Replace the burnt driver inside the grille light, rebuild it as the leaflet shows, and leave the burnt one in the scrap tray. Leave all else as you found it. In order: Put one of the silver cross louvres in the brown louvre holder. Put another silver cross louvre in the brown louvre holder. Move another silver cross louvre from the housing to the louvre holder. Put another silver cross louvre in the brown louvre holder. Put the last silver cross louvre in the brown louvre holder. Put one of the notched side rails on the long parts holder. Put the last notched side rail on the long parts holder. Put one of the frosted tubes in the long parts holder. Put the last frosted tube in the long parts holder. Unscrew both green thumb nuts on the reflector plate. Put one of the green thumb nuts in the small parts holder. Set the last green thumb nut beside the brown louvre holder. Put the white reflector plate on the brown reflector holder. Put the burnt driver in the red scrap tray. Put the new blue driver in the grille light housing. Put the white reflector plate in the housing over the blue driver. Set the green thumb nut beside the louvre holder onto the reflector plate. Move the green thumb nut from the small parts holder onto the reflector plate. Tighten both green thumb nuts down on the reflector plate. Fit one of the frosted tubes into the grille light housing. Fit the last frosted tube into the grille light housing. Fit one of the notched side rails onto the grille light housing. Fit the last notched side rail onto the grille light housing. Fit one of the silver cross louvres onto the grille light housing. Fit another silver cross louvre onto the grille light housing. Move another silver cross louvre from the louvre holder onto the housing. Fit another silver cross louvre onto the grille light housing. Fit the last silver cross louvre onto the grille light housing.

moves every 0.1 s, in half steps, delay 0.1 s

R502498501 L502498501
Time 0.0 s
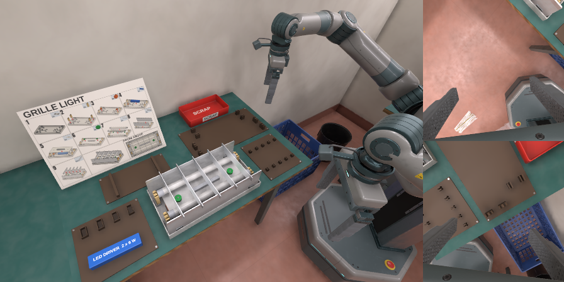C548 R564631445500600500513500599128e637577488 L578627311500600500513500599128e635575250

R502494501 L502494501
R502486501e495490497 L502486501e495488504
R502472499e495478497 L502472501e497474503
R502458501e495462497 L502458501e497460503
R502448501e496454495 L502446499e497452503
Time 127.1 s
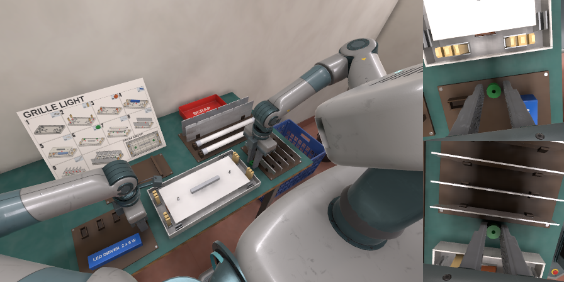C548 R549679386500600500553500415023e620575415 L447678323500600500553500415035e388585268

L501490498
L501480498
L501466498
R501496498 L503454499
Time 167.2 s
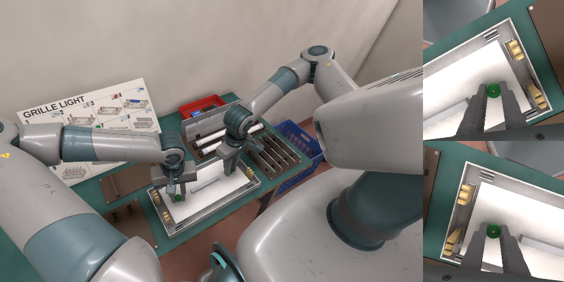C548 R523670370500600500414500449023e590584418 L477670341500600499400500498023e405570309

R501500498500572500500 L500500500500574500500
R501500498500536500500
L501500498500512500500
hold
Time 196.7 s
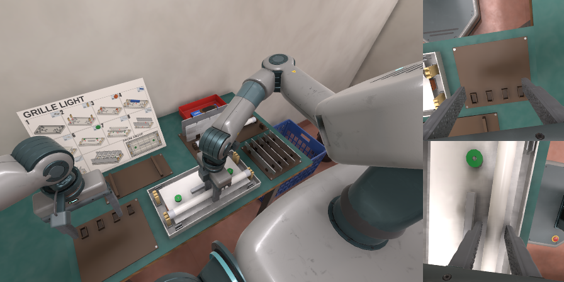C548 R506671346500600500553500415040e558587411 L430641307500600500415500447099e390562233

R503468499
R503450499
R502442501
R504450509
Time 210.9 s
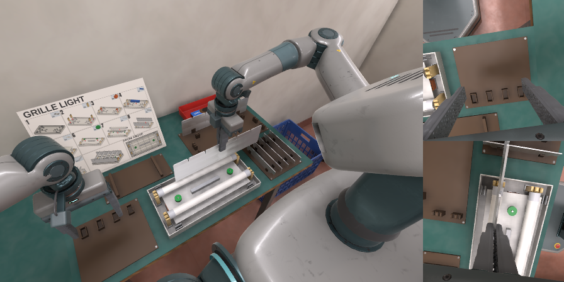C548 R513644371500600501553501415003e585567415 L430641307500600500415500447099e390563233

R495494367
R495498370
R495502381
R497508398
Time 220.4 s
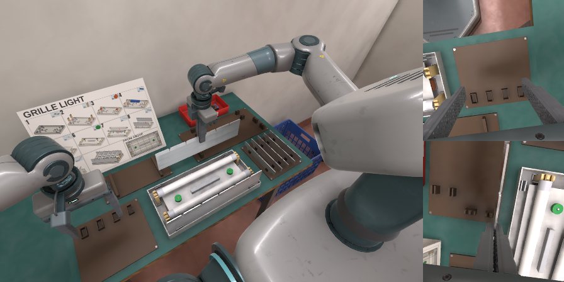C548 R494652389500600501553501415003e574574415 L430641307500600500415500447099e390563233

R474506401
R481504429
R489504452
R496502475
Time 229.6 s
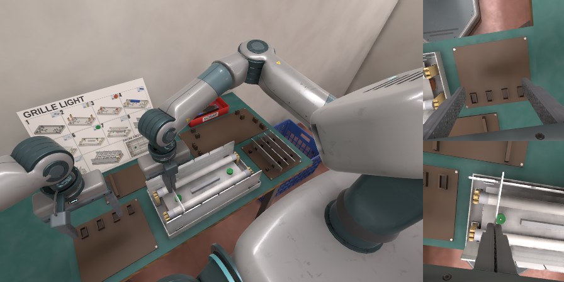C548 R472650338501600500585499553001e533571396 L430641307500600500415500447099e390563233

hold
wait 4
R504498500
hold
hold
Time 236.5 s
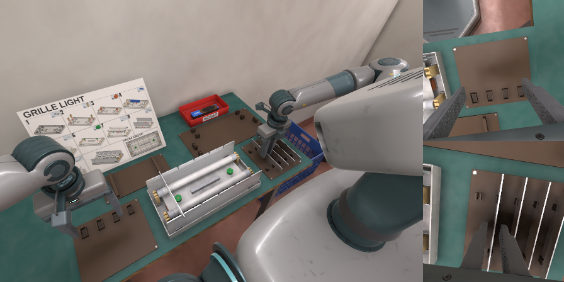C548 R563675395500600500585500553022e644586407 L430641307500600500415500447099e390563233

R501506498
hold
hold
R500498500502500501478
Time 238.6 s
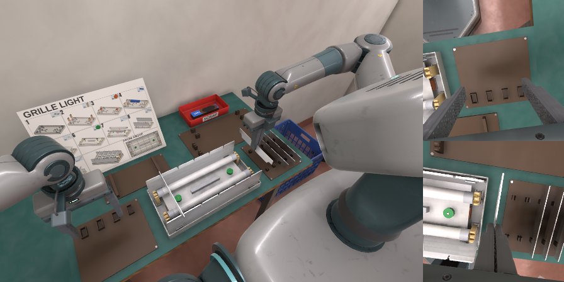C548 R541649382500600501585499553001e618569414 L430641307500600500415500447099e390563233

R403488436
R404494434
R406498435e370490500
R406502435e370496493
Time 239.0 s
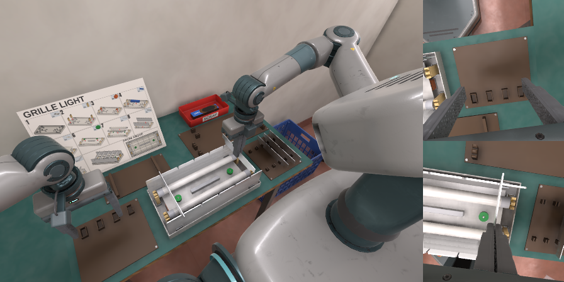C548 R524648371501600501585499553001e594566416 L430641307500600500415500447099e390563233

R405502437499500502500e374496486
R405504437e375502480
R405504437e379502473
R405506437e382506468
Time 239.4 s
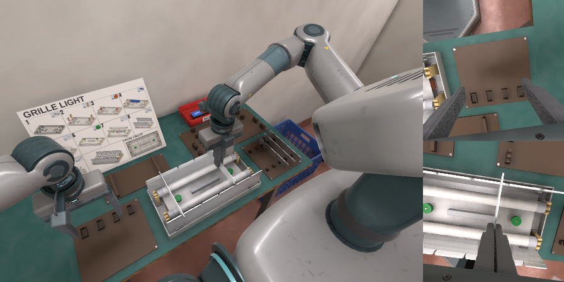C548 R506649360501600500585499553001e571565412 L430641307500600500415500447099e390563233

R406506438e387508464
R415504443e399506462
R427504450
R447502464
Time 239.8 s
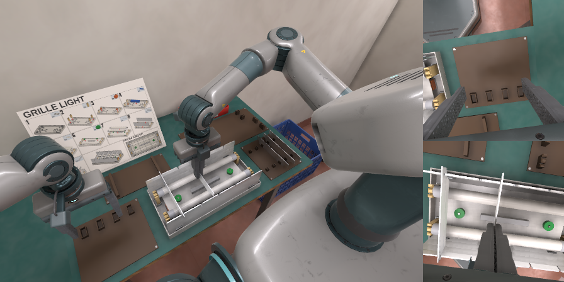C548 R491650350501600500585499553001e552566406 L430641307500600500415500447099e390563233

R466500475
R484500488
hold
hold
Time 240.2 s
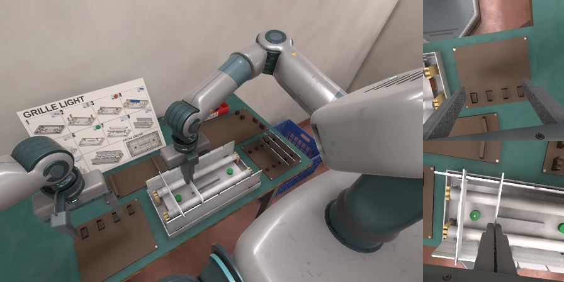C548 R486650347500600500585500553001e547567403 L430641307500600500415500447099e390563233

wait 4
R504498500
hold
hold
hold
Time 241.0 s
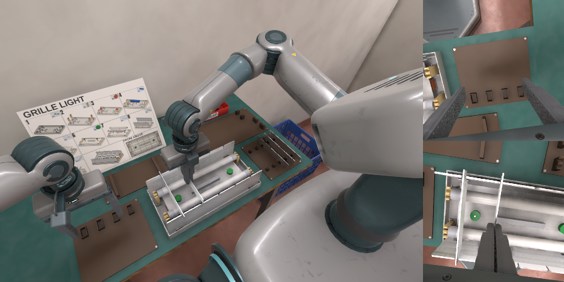C548 R486650347500600500585500553001e547567404 L430641307500600500415500447099e390563233

R503504499
R503512499
R503520499
R503524499
R503526499
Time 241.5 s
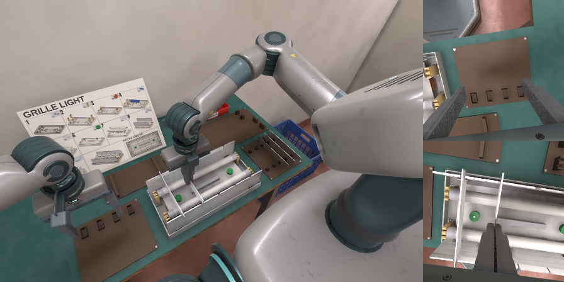C548 R486653347500600500585500553001e547569404 L430641307500600500415500447099e390563233

R503526499
R503526499
R503524499
R503518499
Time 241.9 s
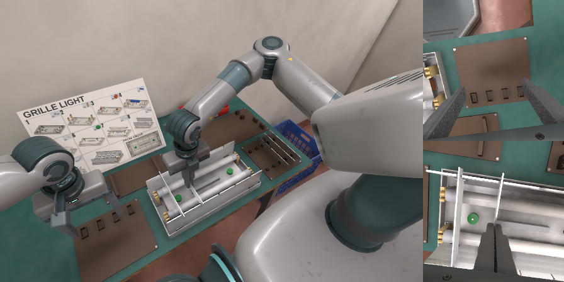C548 R486658347500600500585500553001e546572404 L430641307500600500415500447099e390563233

R503512499500500500521
hold
hold
hold
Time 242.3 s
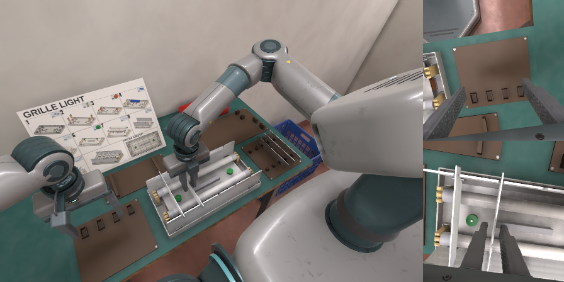C548 R486660347500600500585500553022e546574404 L430641307500600500415500447099e390563233

R503496499
R503486499
R503472499
R502456501
R503448502
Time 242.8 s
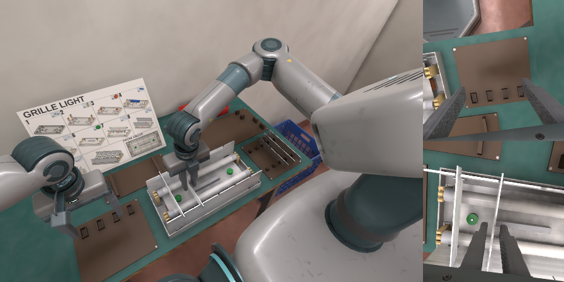C548 R486656347500600500585500553022e546571404 L430641307500600500415500447099e390563233

R511456504
R523472511
R543490525e543488518
R563500539
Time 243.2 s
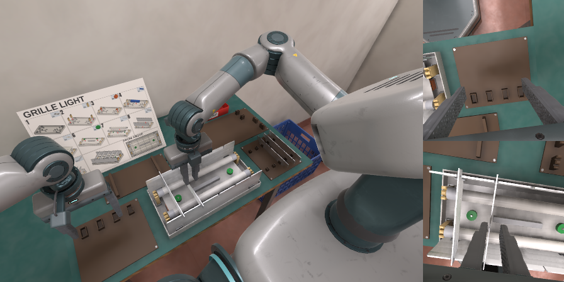C548 R489651349500600500585500553022e551567406 L430641307500600500415500447099e390563233

R585508552
R599514560
R608518565
R609520566e629518536
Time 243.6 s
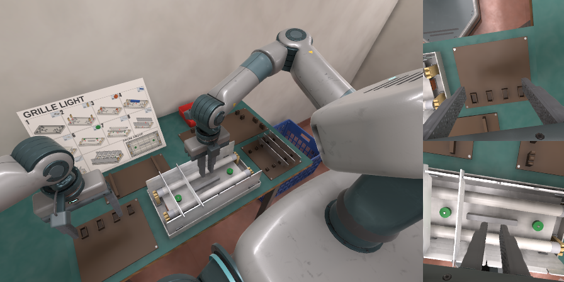C548 R505653359500600500585500553022e569569413 L430641307500600500415500447099e390564233

R609520566e636512529
R609522566e638514521
R609524566e641520513
R609524566e643522505
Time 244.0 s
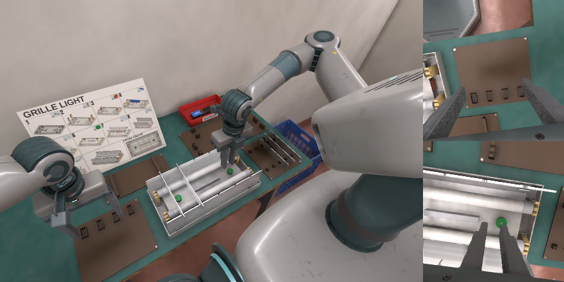C548 R524657371500600500585501553022e594571417 L430641307501600500415500447099e390564233

R609524566e642522495
R609524566e647522486
R609522566e648522478
R609522566e644522468
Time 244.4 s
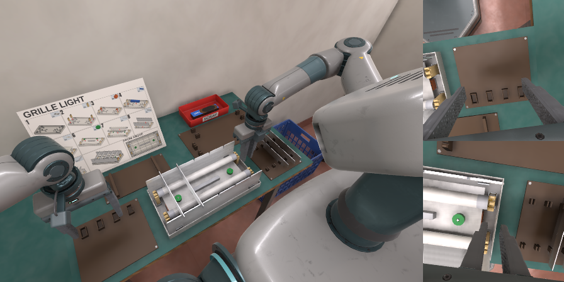C548 R543661383500600500585501553022e620576415 L430641307501600500415500447099e390564233

R609522566e637518460
R608522565
R599520560
R585518552
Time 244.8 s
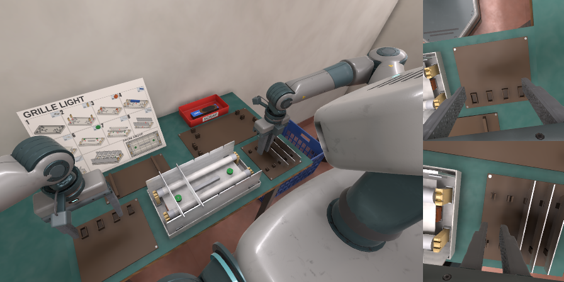C548 R562665395500600500585501553022e644579407 L430641307500600500415500447099e390563233

R564514537
R540510526
R521504512
hold
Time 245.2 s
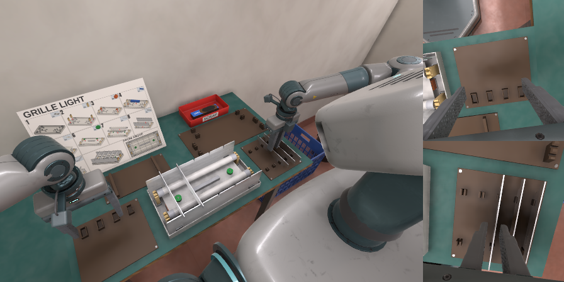C548 R571668400500600500585500553022e654581402 L430641307500600500415500447099e390563233

hold
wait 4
R498498499
hold
hold
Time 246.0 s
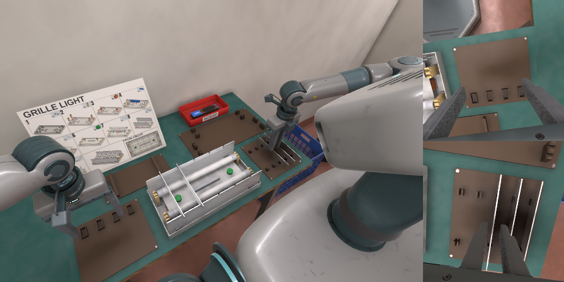C548 R571668400500600500585500553022e653581402 L430641307500600500415500447099e390563233

hold
R501506498
R501516498
R501524498
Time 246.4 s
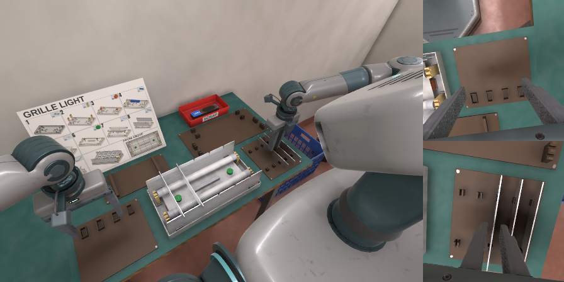C548 R571669400500600500585500553022e653582402 L430641307500600500415500447099e390563233

R503528499
R504530498
R502530497
R501524498
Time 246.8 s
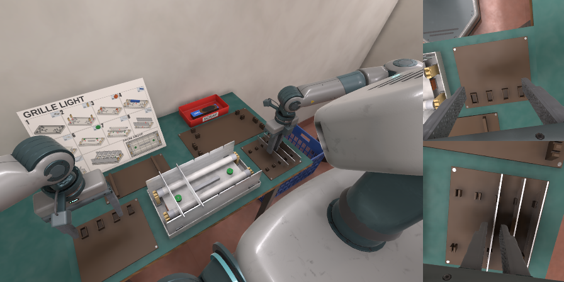C548 R571674400500600500585500553022e653584402 L430641307500600500415500447099e390563233

R501514498
hold
R501500498
hold
R501500498500500500478
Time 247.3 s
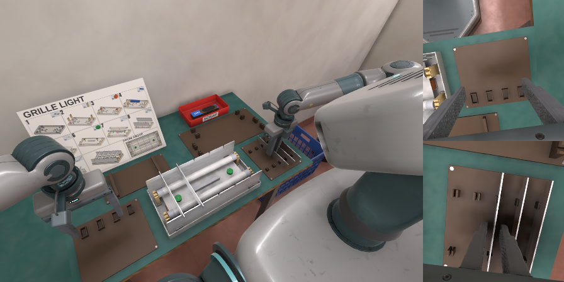C548 R571676400500600500585500553022e652585402 L430641307500600500415500447099e390563233

hold
hold
hold
R501494498
R501486498
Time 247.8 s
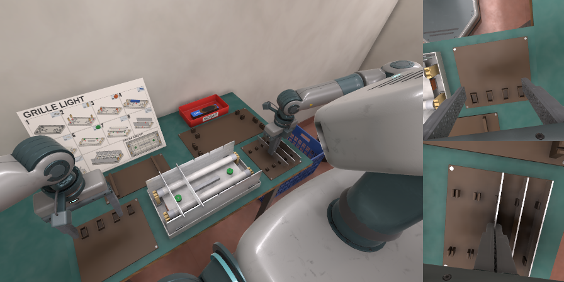C548 R571676400500600500585500553001e652585402 L430641307500600500415500447099e390563233

R500474500e503482499
R500462500
R496452495
R489444491
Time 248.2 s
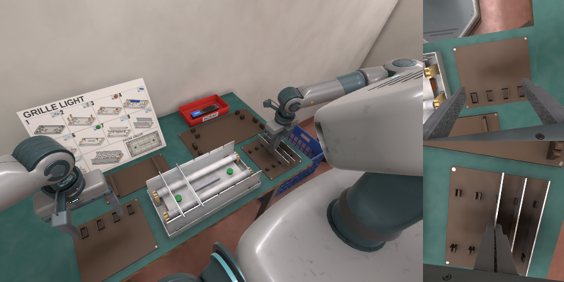C548 R571672400500600500585500553001e653582402 L430641307500600500415500447099e390563233

R472440481
R454440468
R431440455
R417440444e403458543
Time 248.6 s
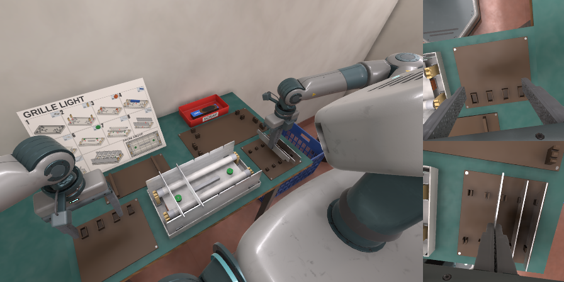C548 R565661397500600500585500553001e646577406 L430641307500600500415500447099e390563233

R405442437e381452544
R402448433e375452540
R401458432e369458534
R401470432499500502500e364468527
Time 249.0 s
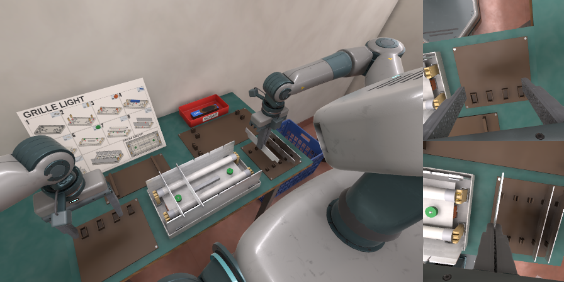C548 R548652386500600500585499553001e624569413 L430641307500600500415500447099e390563233

R400480434e365474521
R401490435e365482513
R401496435e364486506
R402498433
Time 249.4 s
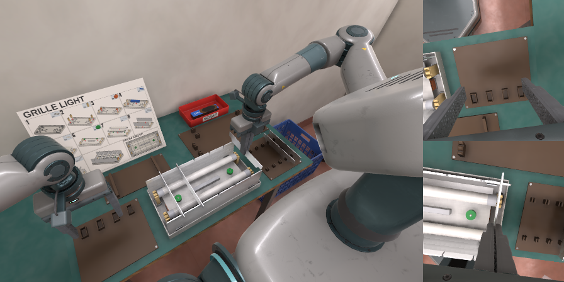C548 R530649375500600500585500553001e600565416 L430641307500600500415500447099e390563233

R402502433
R402504433
R406504438
R414502445e391500476
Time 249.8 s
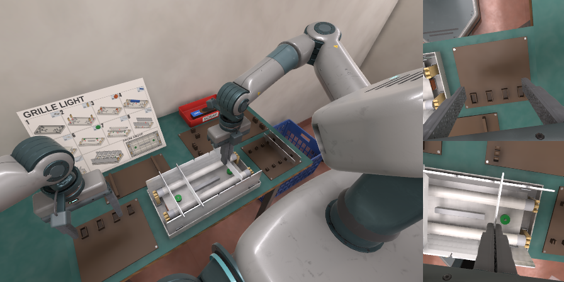C548 R513649364500600500585499553001e575564413 L430641307500600500415500447099e390563233

R433502456
R454502468
R476502481
hold
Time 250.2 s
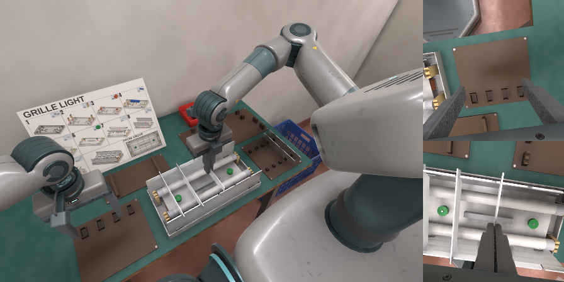C548 R501650356500600500585500553001e563564410 L430641307500600500415500447099e390563233

R499500497
hold
hold
hold
hold
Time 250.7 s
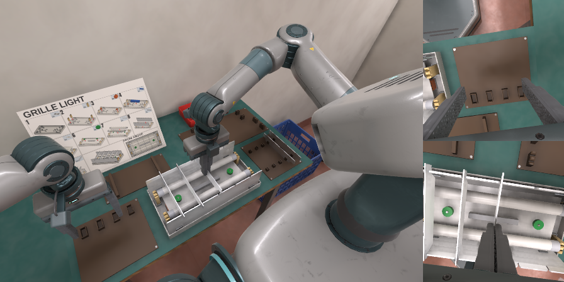C548 R500650356500600500585500553001e563565410 L430641307500600500415500447099e390563233

R504498500
hold
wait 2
R503506499
R503512499
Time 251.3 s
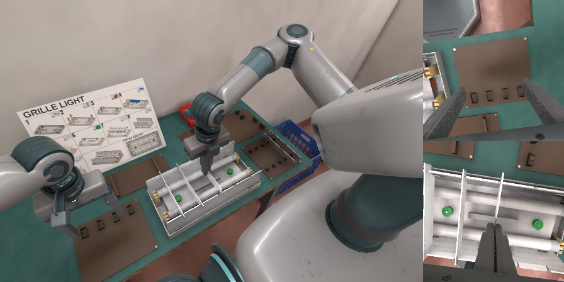C548 R500650356500600500585500553001e563565410 L430641307500600500415500447099e390563233

R503520499
R503524499
R503526499
R503526499
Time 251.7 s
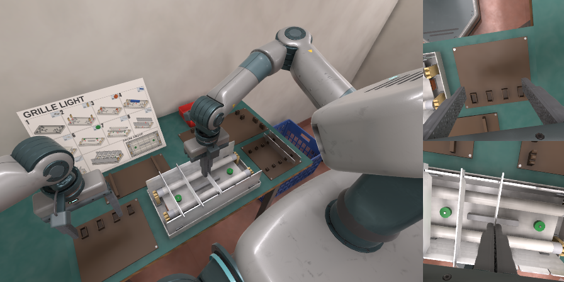C548 R500654356500600500585500553001e562568410 L430641307500600500415500447099e390563233

R503526499
R503526499
R503520499
R503512499500500500521
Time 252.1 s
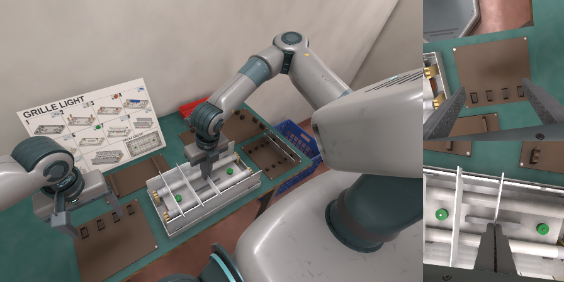C548 R500659356500600500585500553001e562571411 L430641307500600500415500447099e390563233

hold
hold
hold
R503496499
R503486499
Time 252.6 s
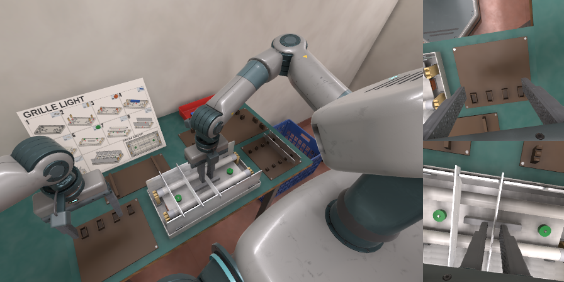C548 R500660356500600500585500553022e562572411 L430641307500600500415500447099e390563233

R503472499
R501456498
R503450499e506460494
R511458504e516468500
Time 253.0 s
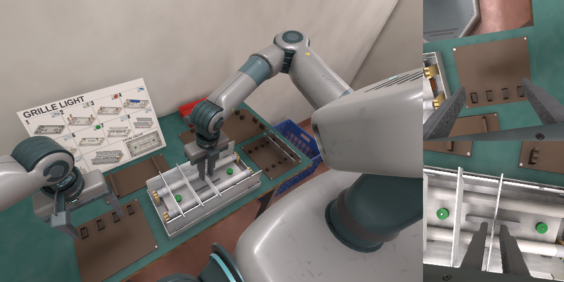C548 R500654356500600500585500553022e562567410 L430641307500600500415500447099e390563233

R525474512
R547490527
R566502541
R589512554
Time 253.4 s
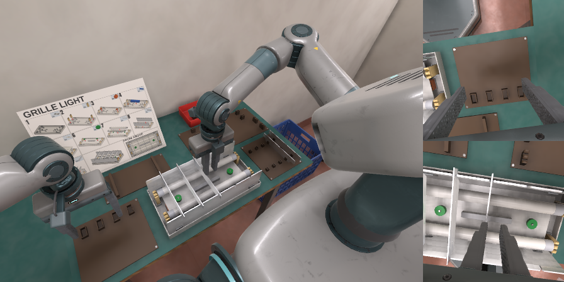C548 R507651360500600500585500553022e571565413 L430641307501600500415500447099e390563233

R604516563e628512524
R611520567
R615522569
R616524568
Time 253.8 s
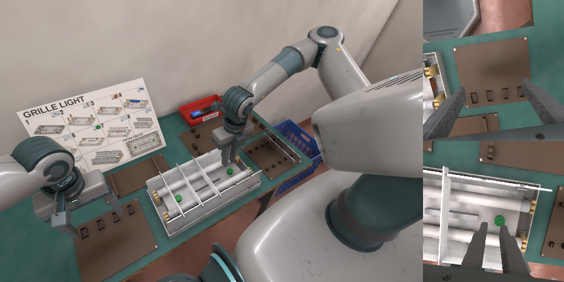C548 R525654371499600500585501553022e595568416 L430641307500600500415500447099e390564233

R615526569e652524494
R615526569e649524483
R613526568e650524474
R615526569e647526463
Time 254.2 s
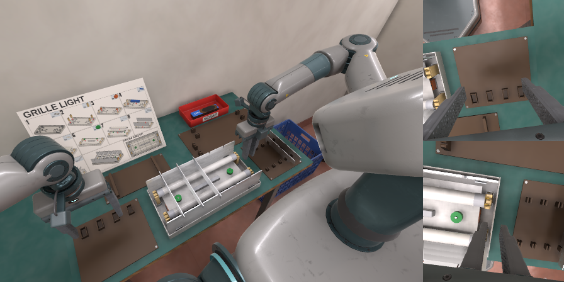C548 R545659384499600499585501553022e623573414 L430641307501600500415500447099e390563233

R615526569e640528455
R614524571e635528447
R611524567e627526442
R603522562e605522443
